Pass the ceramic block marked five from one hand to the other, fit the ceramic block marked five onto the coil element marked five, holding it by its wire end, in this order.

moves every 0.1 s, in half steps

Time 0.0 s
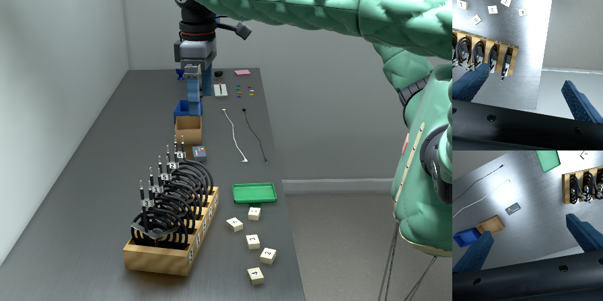C525 R495572639500600500484500401110e600540708 L487588493500600500484500401110e590539418

R504498502500500500460 L503496503
R504506496500498500460
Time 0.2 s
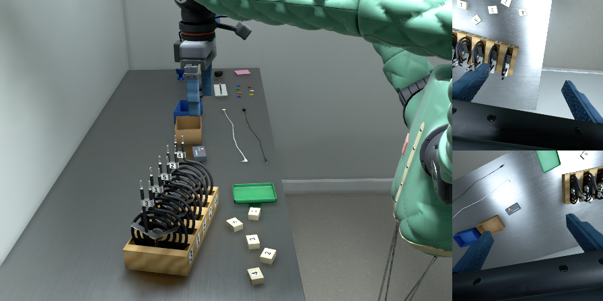C525 R495573639500600500484500401110e600540708 L487588493500600500484500401110e590539418

R505518487500496500460 L504496502
R505534476500494500460
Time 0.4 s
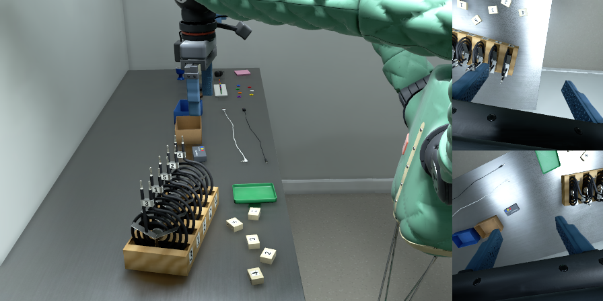C525 R495575637500600500486500401070e599541708 L487588493500600500484500401110e590539418

R507548466500492500477e476510495
R508562456500488500500e472510493
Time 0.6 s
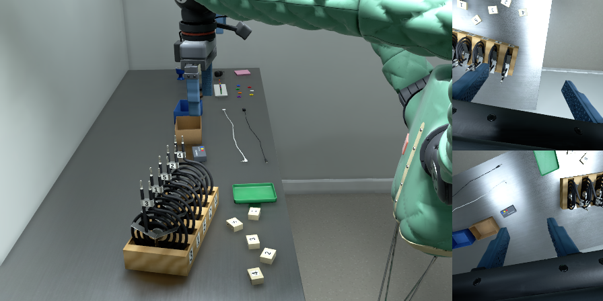C525 R496582632500600500489500401058e597541708 L487588493500600500484500401110e590539418

R509572448499486501500e465514492
R509580442499484501500e458518490
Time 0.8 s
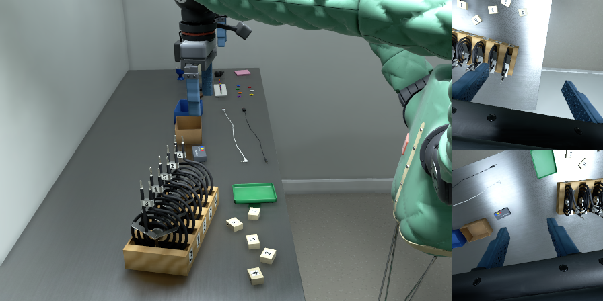C525 R496591626500600500495500400058e595542707 L487588493500600500484500401110e590539418

R510582441500484500500e454518486
R509582442500484500500e451518483
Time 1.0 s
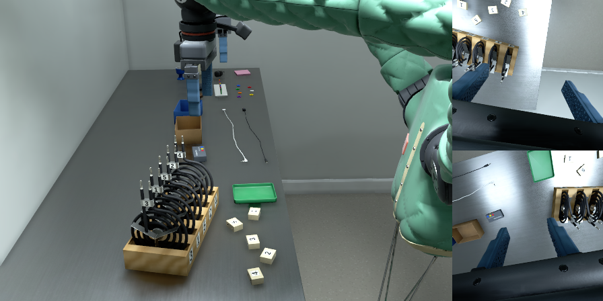C525 R497600619500600501501501400058e591544706 L487588493500600500484500401110e590539418

R509582442497484500500e450520481
R509582442497484500500e447520479
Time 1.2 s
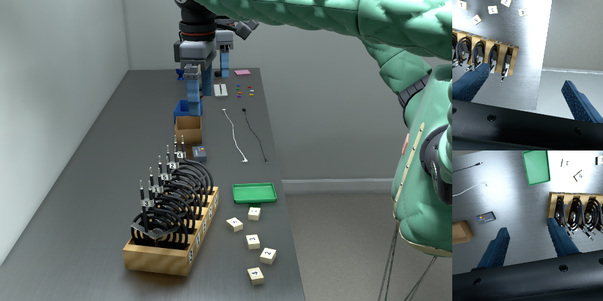C525 R498610613500600500507500400058e587545704 L487588493500600500484500401110e590539418

R510582441499484501500e444520476
R510582441500484500500e443522471
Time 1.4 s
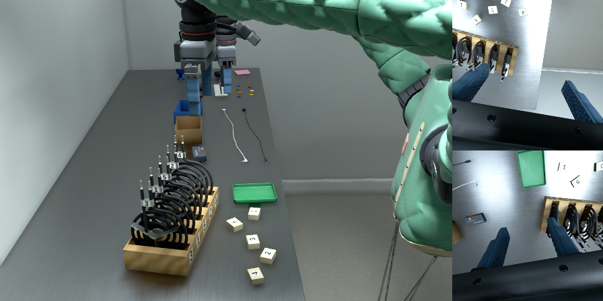C525 R498619606500600500514500401058e582547702 L487588493500600500484500401110e590538418

R509582439500484500500e439524467
R507582441499484501500e440524466
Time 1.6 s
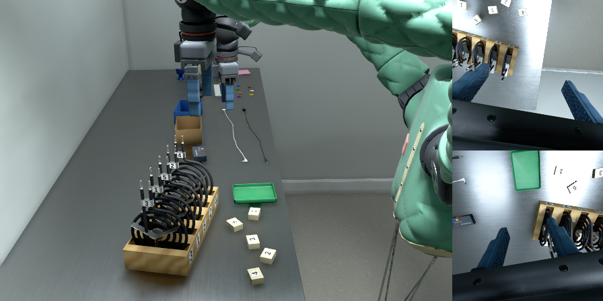C525 R499629599500600501520500402058e576549698 L487588493500600500484500401110e590539418

R509580442499484501500e439526464
R510580444499486501500e438528460
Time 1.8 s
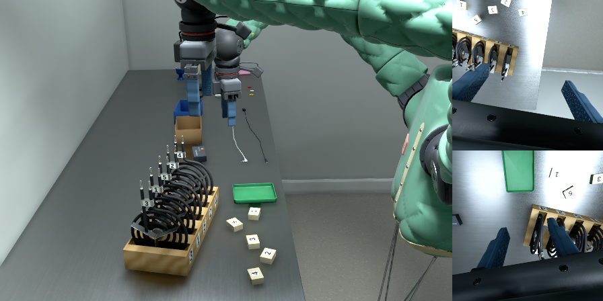C525 R500638592500600501526501403058e570551695 L487588493500600500484500401110e590538418

R509580442499486501500e438530457
R509584439499484499500e432534451
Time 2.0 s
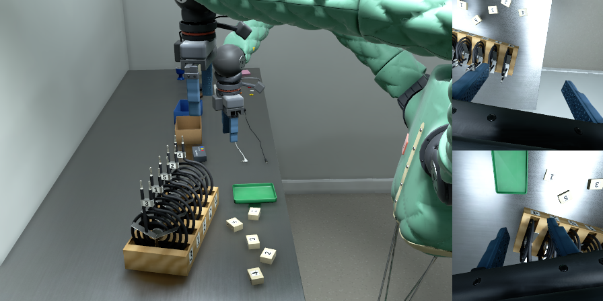C525 R501648585500600500531500405058e564553690 L487588493500600500484500401110e590538418

R507582441500484500500e434536450
R509580442499484501500e438536449
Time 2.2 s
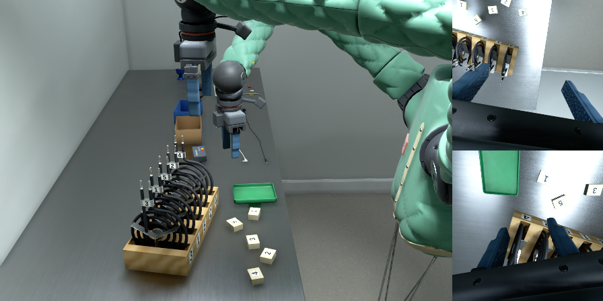C525 R501657579500600501537500407058e558556685 L487588493500600500484500401110e590538418

R510582441499484501500e437540444
R509578442499484501500e438542443
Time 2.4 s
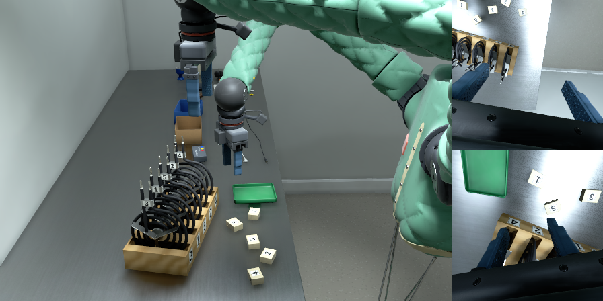C525 R502666572500600500543500410058e552559679 L487588493500600500484500401110e590538418

R510582441500484500500e438546440
R509574448500486500500e444546443
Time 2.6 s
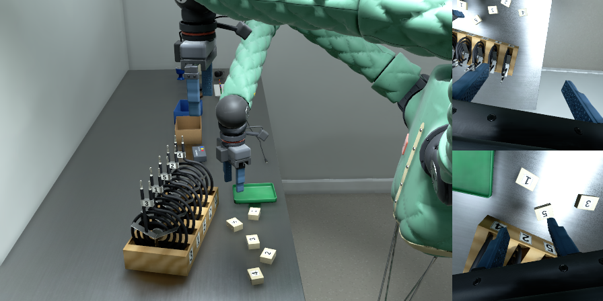C525 R503676565500600501548500412058e546563672 L487588493500600500484500401110e590538418

R507562455499488501500e453542450
R505548465499490501500e463536461
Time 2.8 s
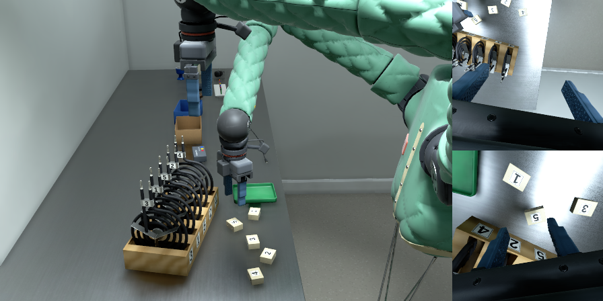C525 R503682560500600500552500414058e541567667 L487588493500600500484500401110e590538418

R505534476500494500500e471530469
R505520485499496501500e479524478
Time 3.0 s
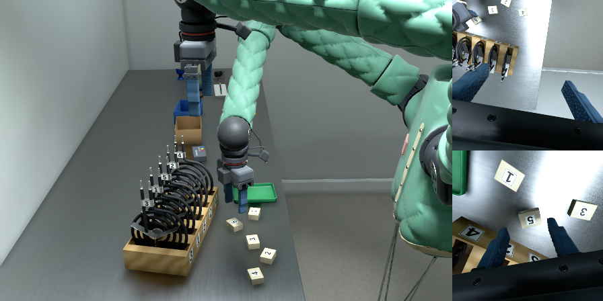C525 R503686558500600501554500416058e539569664 L487588493500600500484500401110e590538418

Re488516490
hold
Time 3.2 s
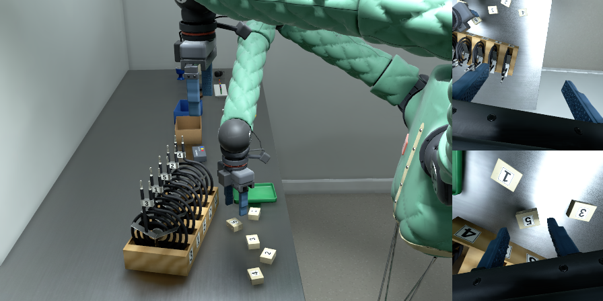C525 R504686558500600500554500416058e538570663 L487587493500600500484500401110e590538419

R503498503
hold
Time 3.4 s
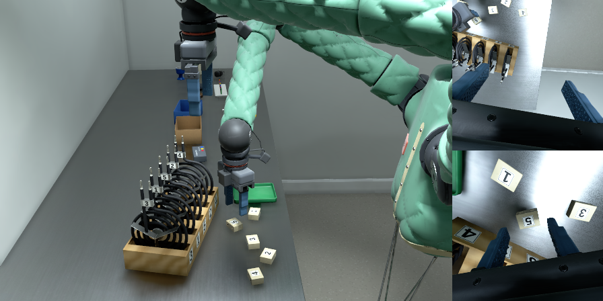C525 R504687558500600500554500416058e538570663 L487588493500600500484500401110e590538418

R501502501
R500510500
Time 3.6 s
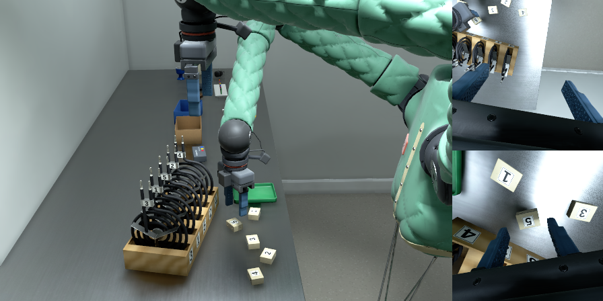C525 R504687558500600500554500416058e538570663 L487588493500600500484500401110e590538418

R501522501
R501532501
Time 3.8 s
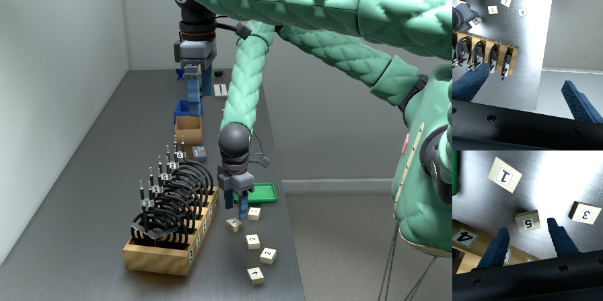C525 R503691558500600500554500416058e537572663 L487588493500600500484500401110e590538418

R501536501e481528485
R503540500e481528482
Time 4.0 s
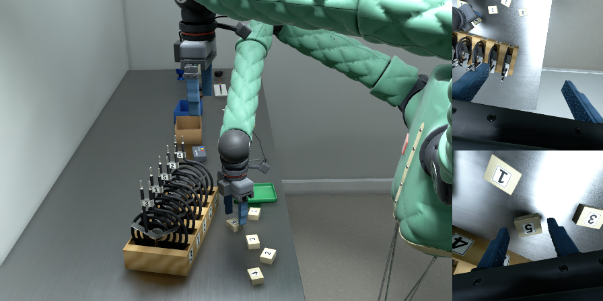C525 R503695558500600500554500416058e536574661 L487588493500600500484500401110e590538419

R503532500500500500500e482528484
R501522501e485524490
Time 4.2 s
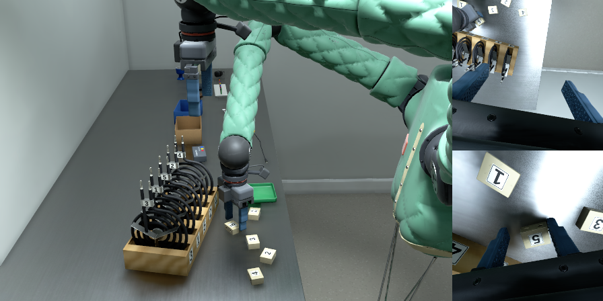C525 R503699557500600500554500416058e534575660 L487588493500600500484500401110e590538419

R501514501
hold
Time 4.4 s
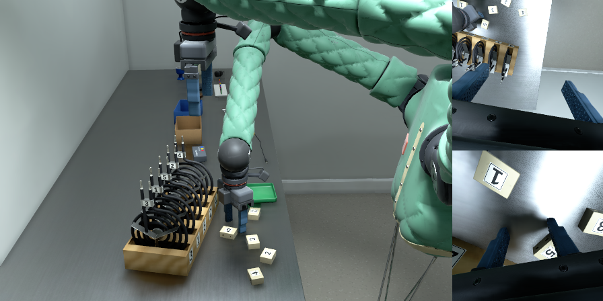C525 R503700557500600500554500416058e534576660 L487588493500600500484500401110e590538418

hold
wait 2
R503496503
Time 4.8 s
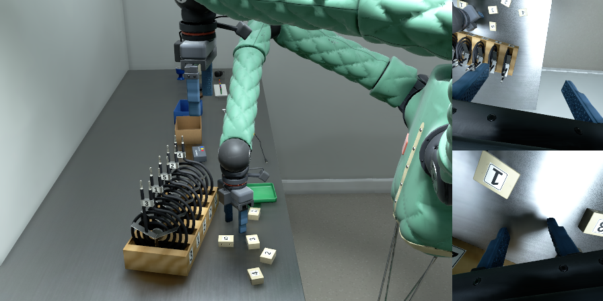C525 R503700557500600500554500416058e534577660 L487588493500600500484500401110e590538418

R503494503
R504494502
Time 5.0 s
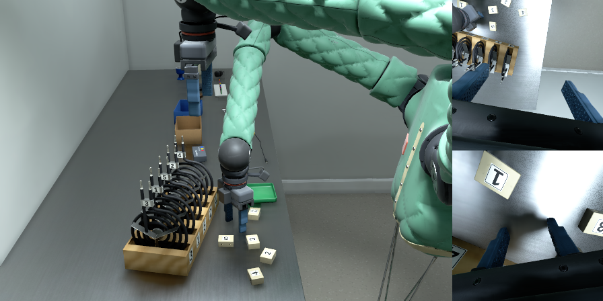C525 R503700558500600500554500416058e534576660 L487588493500600500484500401110e590538418

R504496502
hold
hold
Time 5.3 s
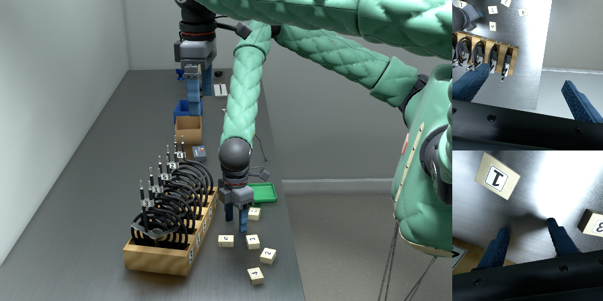C525 R504700558500600500554500416058e534576660 L487588493500600500484500401110e590538418

R501486501500500500490
R501472501
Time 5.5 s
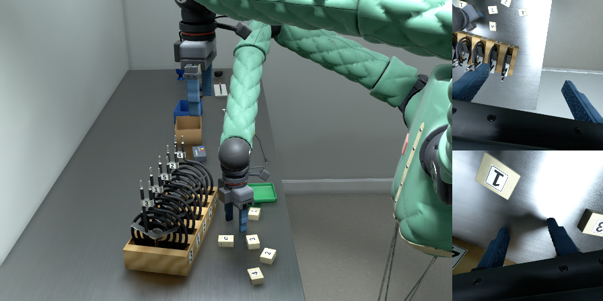C525 R503699558500600500554500416058e534576660 L487588493500600500484500401110e590538418

R500454494500506500500
R498446486500514500500e507480487
